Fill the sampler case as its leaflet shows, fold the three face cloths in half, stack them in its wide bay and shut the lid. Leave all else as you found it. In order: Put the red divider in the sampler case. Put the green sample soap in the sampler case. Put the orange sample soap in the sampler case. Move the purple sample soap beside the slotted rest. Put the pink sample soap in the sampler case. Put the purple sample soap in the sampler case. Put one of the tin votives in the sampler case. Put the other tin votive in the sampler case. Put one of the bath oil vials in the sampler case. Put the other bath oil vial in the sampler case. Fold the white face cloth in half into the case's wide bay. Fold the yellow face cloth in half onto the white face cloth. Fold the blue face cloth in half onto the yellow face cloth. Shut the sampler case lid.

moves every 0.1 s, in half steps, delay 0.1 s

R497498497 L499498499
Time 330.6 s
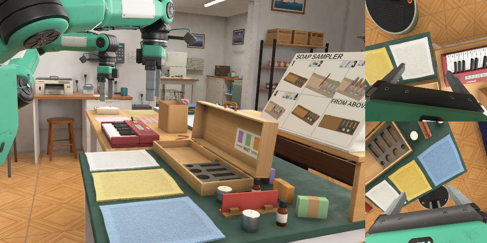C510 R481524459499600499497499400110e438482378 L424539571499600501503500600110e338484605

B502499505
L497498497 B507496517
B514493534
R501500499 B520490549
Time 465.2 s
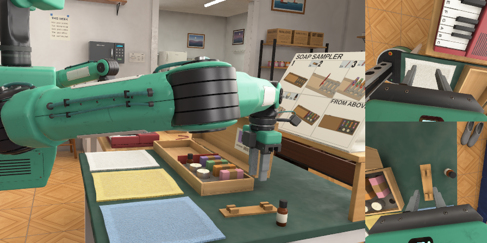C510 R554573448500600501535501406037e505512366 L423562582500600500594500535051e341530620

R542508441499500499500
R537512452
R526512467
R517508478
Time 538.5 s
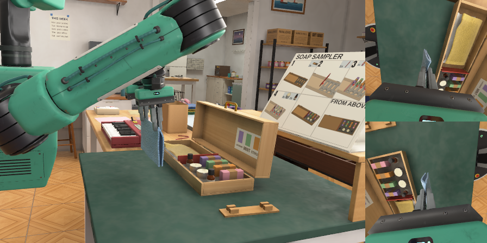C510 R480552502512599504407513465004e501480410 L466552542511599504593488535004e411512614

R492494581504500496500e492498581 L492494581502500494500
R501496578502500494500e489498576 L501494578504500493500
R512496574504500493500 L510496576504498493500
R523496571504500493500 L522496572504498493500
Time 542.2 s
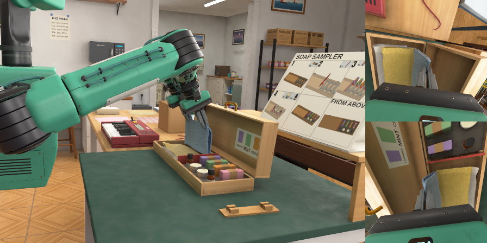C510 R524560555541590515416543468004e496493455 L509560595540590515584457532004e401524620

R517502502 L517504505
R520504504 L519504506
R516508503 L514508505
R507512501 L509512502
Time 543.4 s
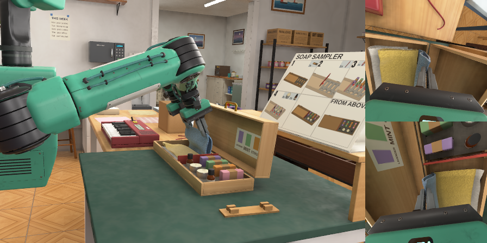C510 R524569555541590515416543468004e497497455 L508569595540590515584457532004e400528620

R480516490 L478516491e486500504
R478516489 L478516491
R478516489 L477516490
R477516490 L477516490
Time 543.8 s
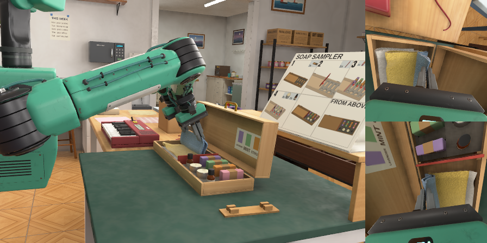C510 R519573553541590515416543468004e497498455 L504573593541590515584457532004e396528621

R475518489 L475518489
R475518489 L475516489
R475516489 L477516490
R475516489 L477516490
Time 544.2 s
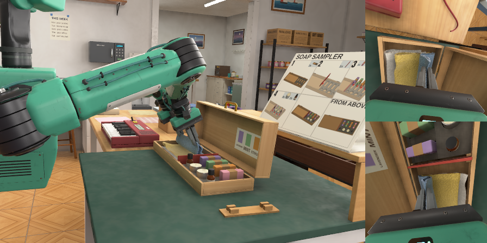C510 R514578551541590515416543468004e498498454 L498578591541590515584457532004e393530622

R475514489e499496504 L474514490
R475514489 L474512490
R475512489 L474512490
R475514489 L477514490
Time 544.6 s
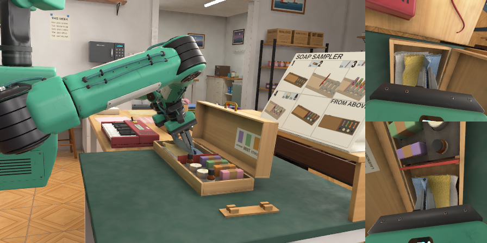C510 R509581550541590515416543468004e497497455 L494581589541590515584457532004e389531623

R478512489 L477512490
R477512490 L477510490
R480510490 L480508490
R481508491 L483508493
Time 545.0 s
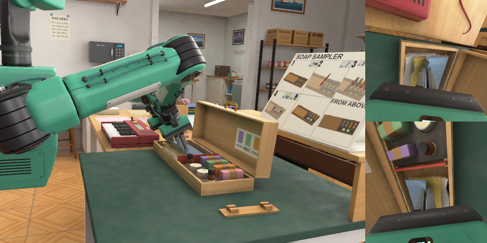C510 R504584548541590515416544468004e497497455 L489584587541590515584457532004e385532624

R487504494 L487506494
R490502494 L488502495
R494502495
L497498497
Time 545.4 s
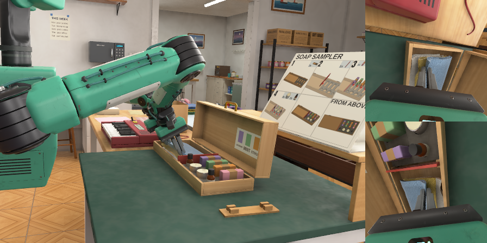C510 R502586547541590515416544468004e497497455 L486585586541590515584456532004e384532624

hold
hold
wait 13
R500492497 L499492499
R500486497 L499486499
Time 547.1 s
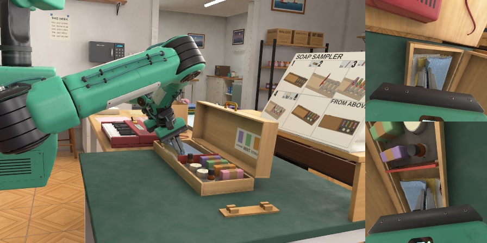C510 R502585547541590515416543468004e497497455 L487585586541590515584457532004e384532624

R500478497 L500480497
R500474497 L501474499
R500470497 L500470500
R499472499 L499472499
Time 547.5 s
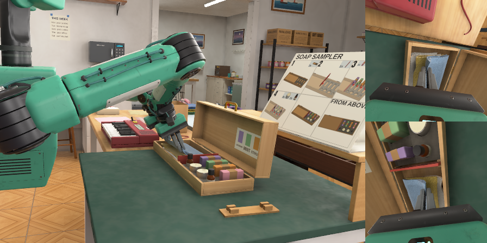C510 R502581547541590515416543468004e497494454 L487580587541590515584457532004e384531624

R499478499 L499478499
R496488496 L497488497
R491502495 L491502495
R488514492 L487512494
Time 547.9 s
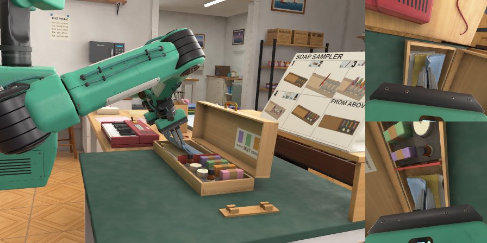C510 R501578547541590515416543468004e496493453 L486578586541590515584457532004e384530624

R487520494 L487518494
R488520495 L488520495
R491520495 L490520496
R494518495 L493518496
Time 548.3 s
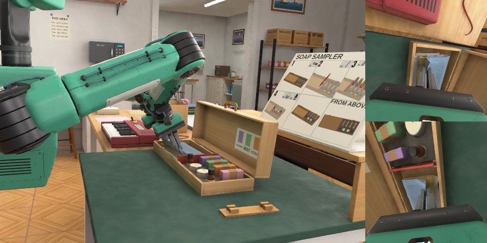C510 R499584546541590515416543468004e497495454 L484583585541590515584457532004e382532624

R496512496 L496512496
R497508497 L497508497
hold
L499500499
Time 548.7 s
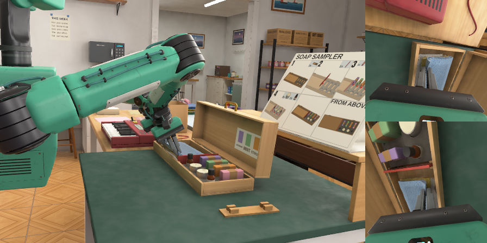C510 R498585546541590515416543468004e497496455 L483585585541590515584457532004e381533624

R500498497
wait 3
R500496497500500500515 L499496499500500500515
hold
hold
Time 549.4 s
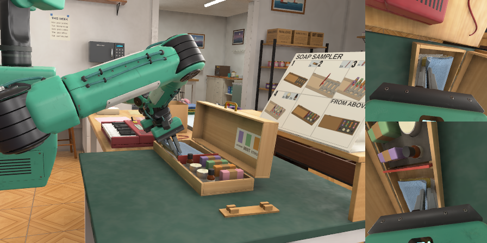C510 R499585546541590515416543468019e497496455 L483585585541590515584457532019e381533624

R497496497 L500496497
hold
hold
hold
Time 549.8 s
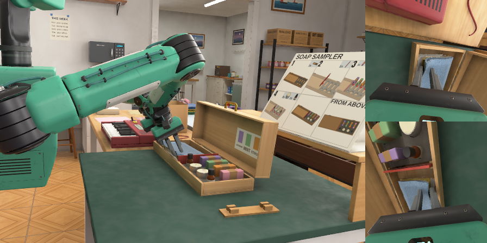C510 R498585546541590515416543468019e497496455 L483585585541590515584457532019e381533624

hold
R497492497 L496492496
R496484496 L494484495
R491474495e494484498 L491474495
R490468494500500500503e493480496 L490466496500500500503
R487462494 L488460495
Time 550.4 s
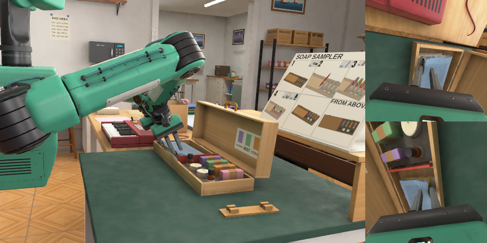C510 R497580545541590515416543468022e496492454 L482580585541590515584457532022e380531624

R490458494500500503505 L490458494500500503505
R490450494499500504500 L490452494499500504500
R490448494498500506503 L491446495498500506503e503480500
R491456495499500504500 L491454495498500506500e503478500
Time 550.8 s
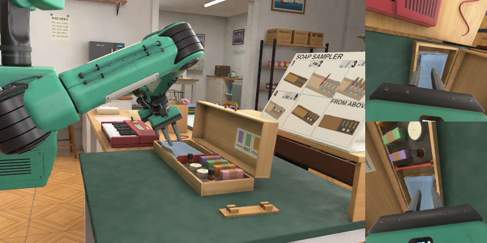C510 R495571544538591514414541468030e495488451 L480570584538591514586459532030e380528624

R493466496499500504500 L494466495
L497482497500500503500
R499492499
hold
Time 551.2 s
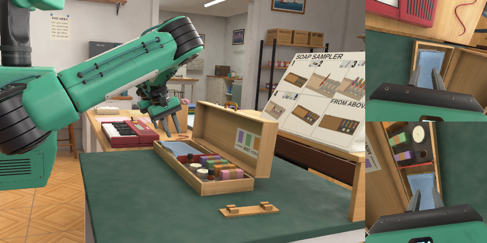C510 R494566544536592514414539468030e495487450 L479566584536592513586461532030e381526624

hold
R499496486500498500503 L502490494501500499500
R501492472499496501509 L509482490
R505486449497492503500 L520468483500500497500
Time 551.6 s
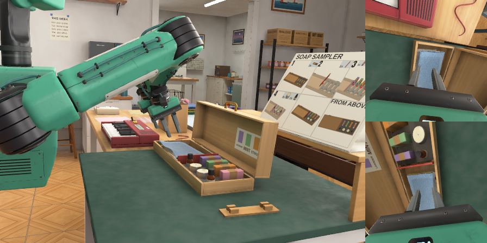C510 R494566542536592514414539467030e496486447 L480565583537592514586461532030e382525624

R507482429495490503517 L528458480501500496500
R506480417493488505500 L534450477502500494500
R507478413492486506520e518486420 L535446475502500494500
R507478410492486506500 L535446475501500496500
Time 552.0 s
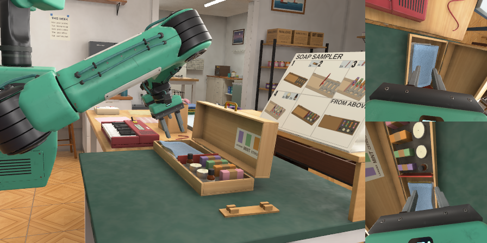C510 R496563528532594513416534458055e500483431 L486556580539591515585458532030e390522622

R507476410492488506508 L534446477501500496500
R507478410492488506500 L534444477502500494500
R507478410492486506508 L535446475502500494500
R506480412492484506500e503500412 L538448475502500494500
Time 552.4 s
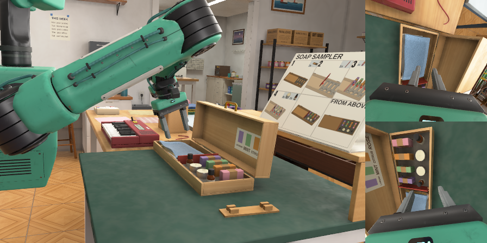C510 R498558509527596511419528448071e503482412 L494545575543589516583455531030e400517619

R504482410492482506507e499502411 L541454475e545472479
R499484411492480506500e497508409 L546462472501500496500
R497488409493476505508e496514408 L553470470502500494500
R494490407493472505500 L559476469502500494500
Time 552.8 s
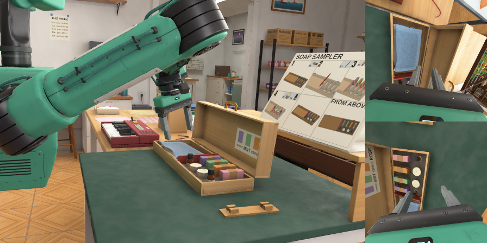C510 R499554490521597509427522435086e502483392 L504536570545588517582452531030e410512615

R493492408490470505507 L561480471
R493490408490472505500 L562480469501500496500
R493490411492472506508 L561480471502500494500
R493490408493470505500e472526414 L559482469502500494500
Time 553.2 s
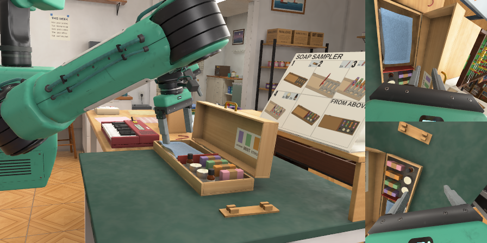C510 R498553470516598508442516420101e499488371 L518532564548586518581449530030e422509608

R493492408492470503506 L559482469502500494500
R493492414492474503500 L559480469502500494500
R492492424492476506500 L561482471
R494494444493482505500 L558486474501500496500
